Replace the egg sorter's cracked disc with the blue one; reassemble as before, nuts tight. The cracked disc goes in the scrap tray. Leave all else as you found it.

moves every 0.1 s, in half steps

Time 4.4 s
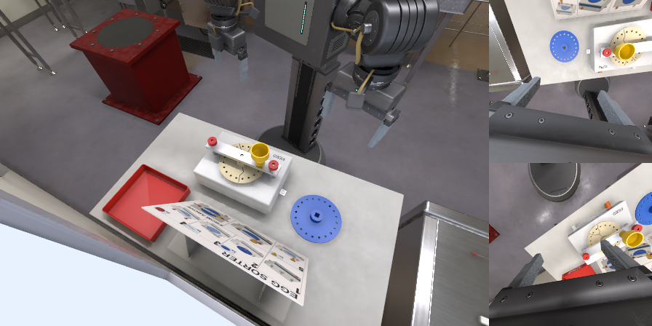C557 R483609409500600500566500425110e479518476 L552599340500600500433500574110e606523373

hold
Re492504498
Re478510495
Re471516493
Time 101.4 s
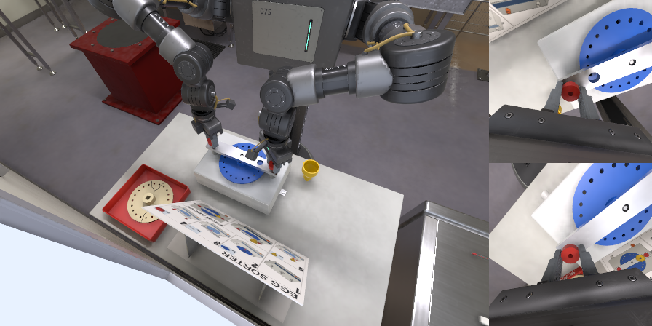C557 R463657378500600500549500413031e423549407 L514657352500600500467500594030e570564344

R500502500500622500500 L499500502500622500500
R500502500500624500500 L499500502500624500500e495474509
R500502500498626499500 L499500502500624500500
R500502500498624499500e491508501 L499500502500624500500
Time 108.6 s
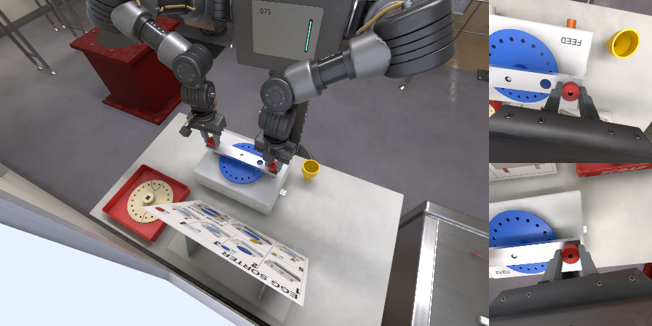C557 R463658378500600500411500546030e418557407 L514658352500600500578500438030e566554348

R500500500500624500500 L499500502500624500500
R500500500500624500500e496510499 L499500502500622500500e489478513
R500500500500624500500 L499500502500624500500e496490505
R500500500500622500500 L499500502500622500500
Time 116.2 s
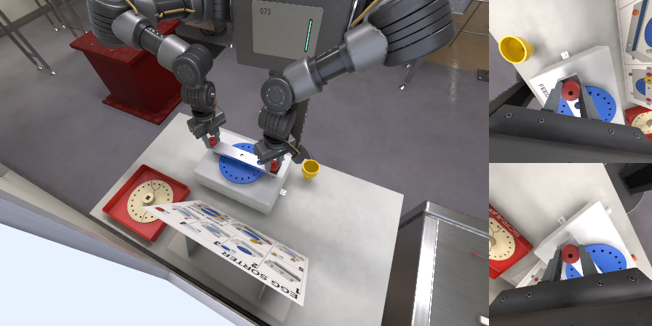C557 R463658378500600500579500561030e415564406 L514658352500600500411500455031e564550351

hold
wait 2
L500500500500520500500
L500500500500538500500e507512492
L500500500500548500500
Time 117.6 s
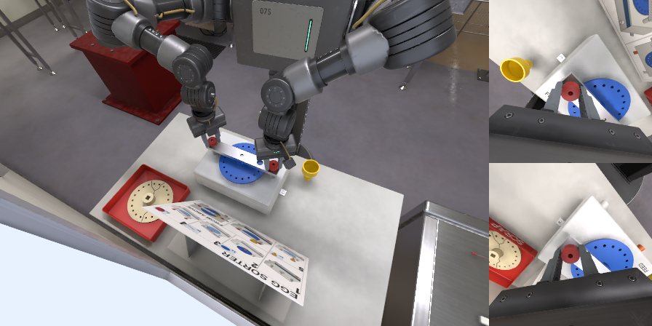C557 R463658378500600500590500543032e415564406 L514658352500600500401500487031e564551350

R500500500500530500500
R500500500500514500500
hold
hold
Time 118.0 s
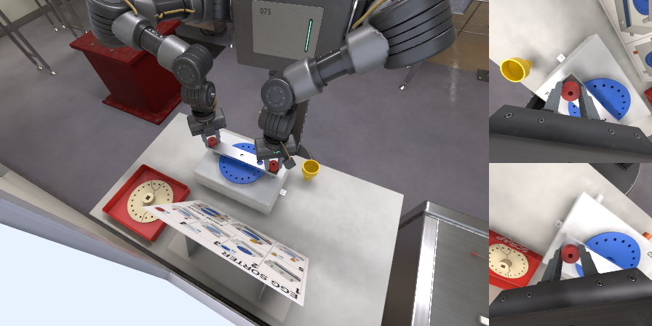C557 R463658378500600500595500530031e415564406 L514658352500600500401500487031e564551350

R500500500500500500519 L500500500500502500519
hold
hold
hold
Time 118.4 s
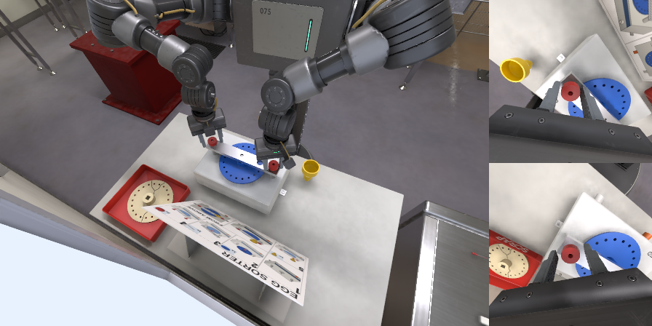C557 R463658378500600500595500530050e415564406 L514658352500600500401500488047e564551350

hold
hold
R500496500 L500496500
R499480502 L500478500
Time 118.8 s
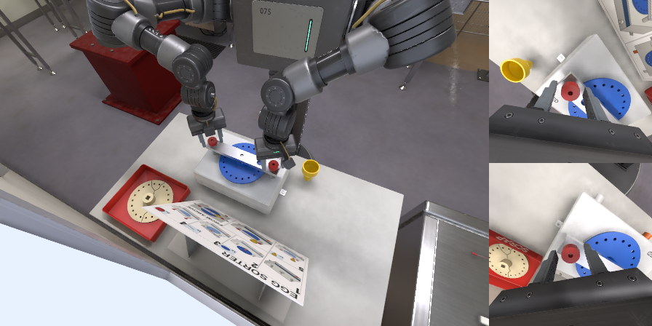C557 R463657378500600500595500530050e415564406 L514658352500600500401500488050e564551350

R497456503500500500530 L504460501500494500532
R486432517 L527452508500468500500
R471418537e478426556 L554456515500438500500
R448426563e459422583 L578474518500412500500
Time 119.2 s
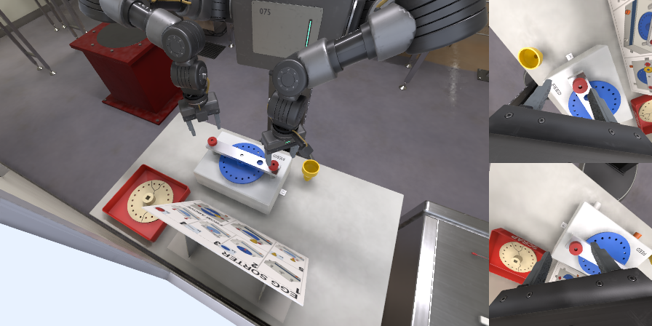C557 R459643383500600500595500530080e412554413 L522649354500600500409500459077e572545351

R432448583e439448598 L591492523500396500500
R426464588500500500500 L595504524500388500500
R430472581 L591508523500386500500e580504492
R447478561 L580524519501386498500e562514490
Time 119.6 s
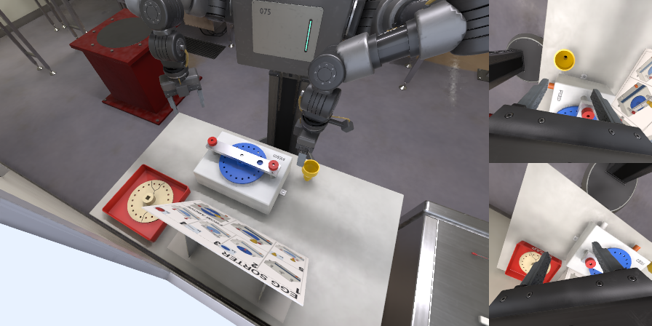C557 R444635400500600499595500530080e399547434 L541650359499600500467499406082e590545348

R466484540 L564544516501388498500e541528484
R483492520 L541568509502396501500
L518580502500410500500e503582465
R499502497 L504568499501434498500e495576471
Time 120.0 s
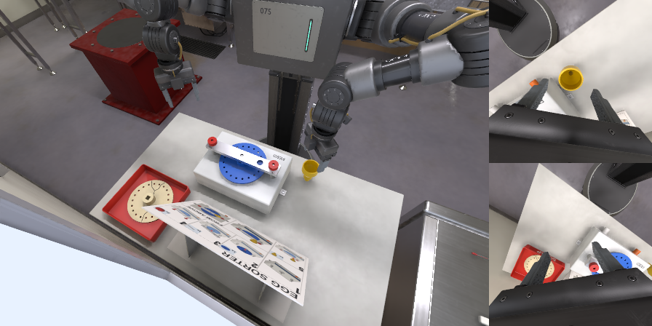C557 R441634404500600500595500530080e395546441 L549664361500600500536500407082e595556343

L500544500500458500500
L499522502500478500500
L499508502500490500500
L500502500
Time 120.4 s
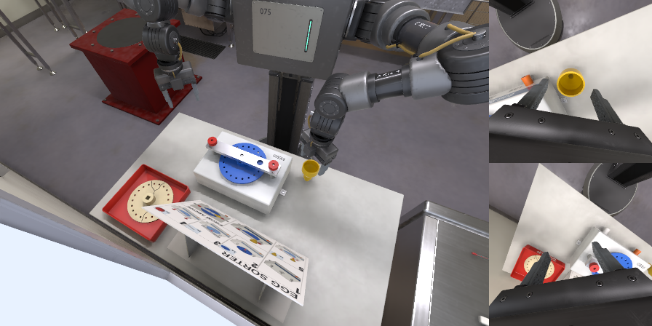C557 R441634404500600500595500530080e395546441 L548668361500600500550500413082e595563341

hold
hold
hold
hold
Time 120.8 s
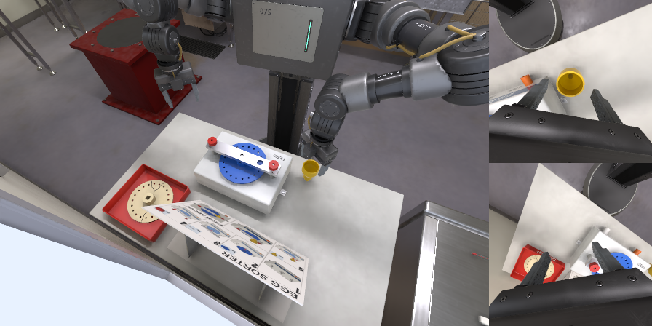C557 R441634404500600500595500530080e395546441 L548668360500600500550500413082e595563341

hold
hold
L500524500
L500546500
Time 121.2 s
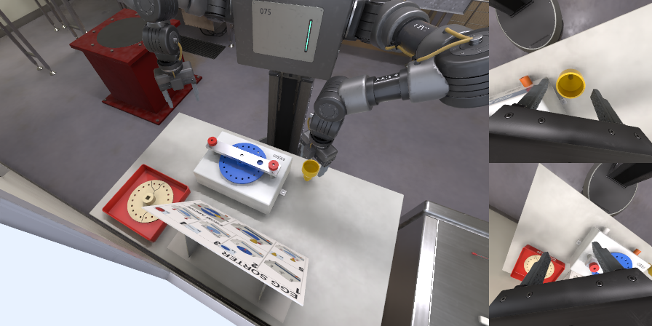C557 R441634404500600500595500530080e395546441 L548671361500600501550500413082e594565341

L502552501
L502544501
L501528503e500532494
Le503518497
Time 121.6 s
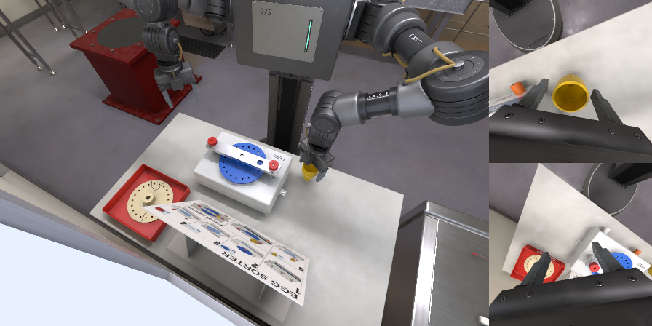C557 R441634404500600500595500530080e395546441 L549679361500600501550501413082e593573339

hold
hold
L500500500498500499467
hold
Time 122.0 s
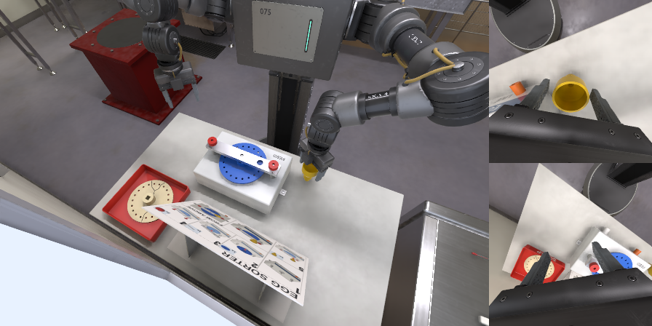C557 R441634404500600500595500530080e395546441 L549679361500600500550500413071e593574339

L500500500500500500500
hold
hold
L500500500
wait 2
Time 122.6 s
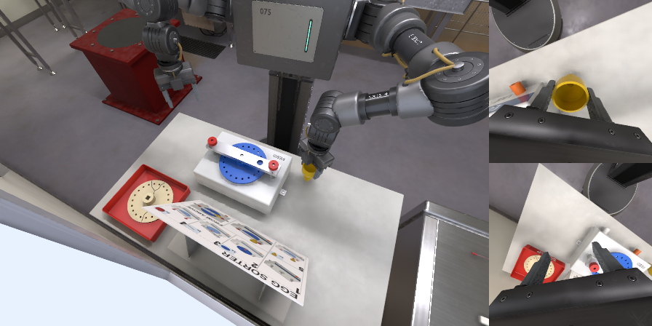C557 R441634404500600500595500530080e395546441 L549679361500600500550500413057e593574339

L500478500
L500452500
L500420500
L499394502
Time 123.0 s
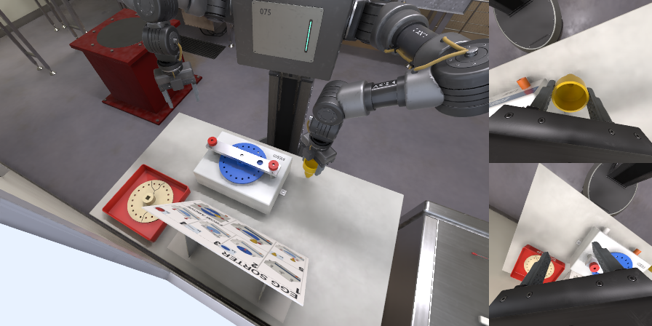C557 R441634404500600500595500530080e395546441 L548670360500600500550500413057e595566340

L499376502e529396534
L496370501e528394543
L477374499e511404545
L451388497e483420541
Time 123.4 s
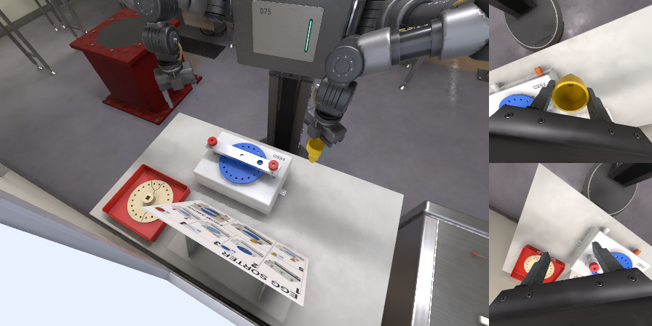C557 R441634404500600500595500530080e395546441 L547644361500600500550500413057e600546348

L412426493e435448526
L381464492e397478513
L365490491e377498509
L365500491e378508514
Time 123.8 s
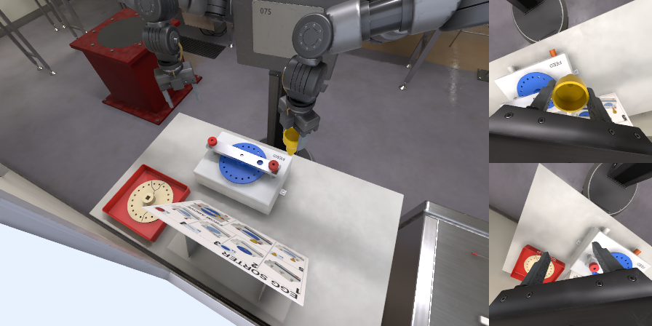C557 R441634404500600500595500530080e395546441 L524633359501600500550500413057e581539353

L382514494e391518514
L403526494
L442534496
L480536498
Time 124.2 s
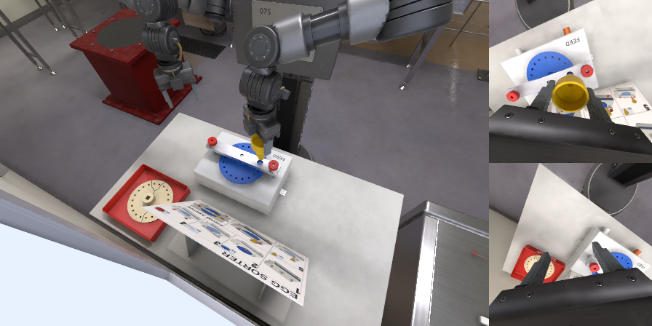C557 R441634404500600500595500530080e395546441 L504638358501600500550500413057e562544355

L499528497
hold
hold
hold
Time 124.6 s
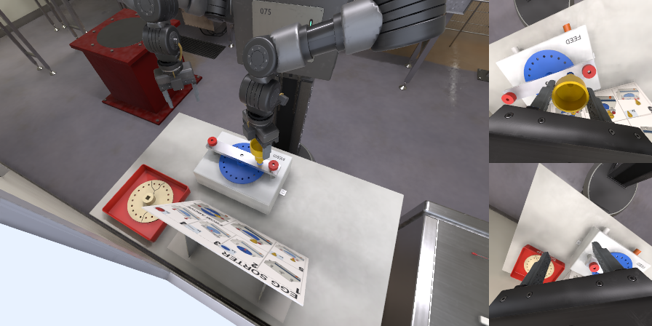C557 R441634404500600500595500530080e395546441 L504641358500600500550500413057e561546354

hold
hold
hold
L503510499
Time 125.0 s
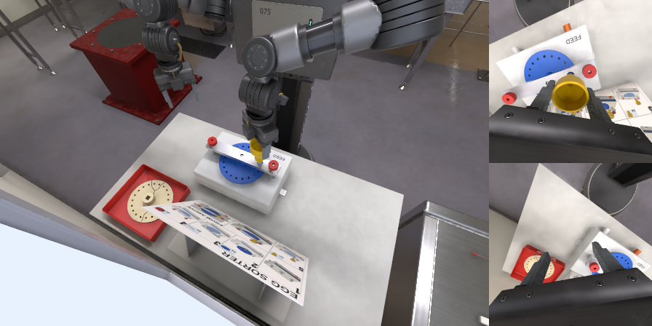C557 R441634404500600500595500530080e395546441 L504641358500600500550500413057e561546354

L504520501
L502526501
L500524500
L500524500
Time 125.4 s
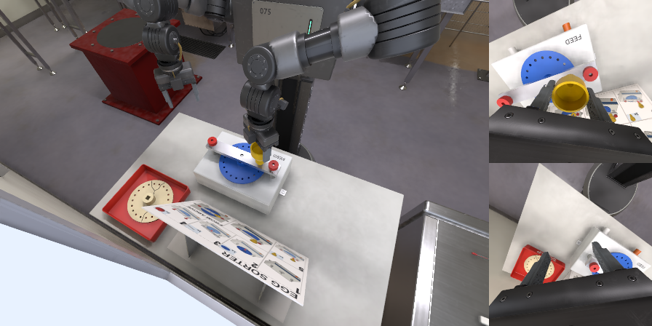C557 R441634404500600500595500530080e395546441 L504646358500600500550500413057e560549352

L502520501
L502512501
hold
hold
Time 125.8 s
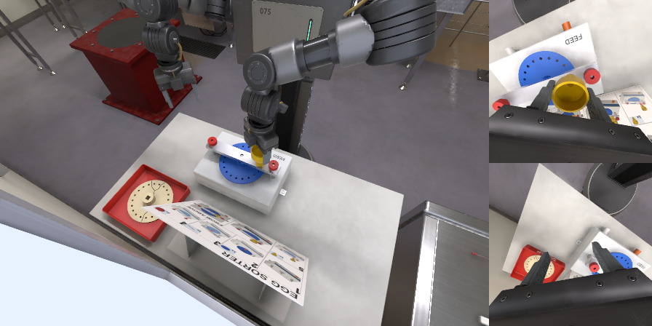C557 R441634404500600500595500530080e395546441 L504649358500600500550500413057e560551352

L500502500500500500525
hold
hold
hold
hold
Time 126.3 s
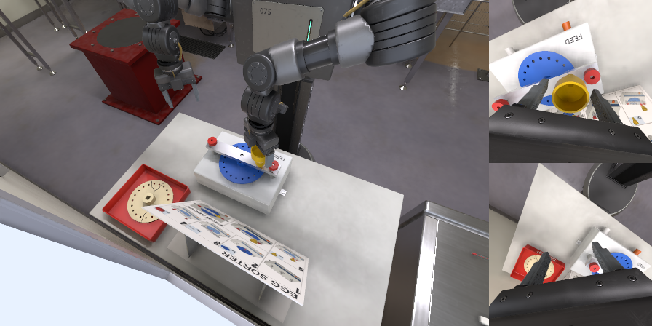C557 R441634404500600500595500530080e395546441 L504649358500600500550500413082e560551352

hold
L502488501
L500468500
L504440499
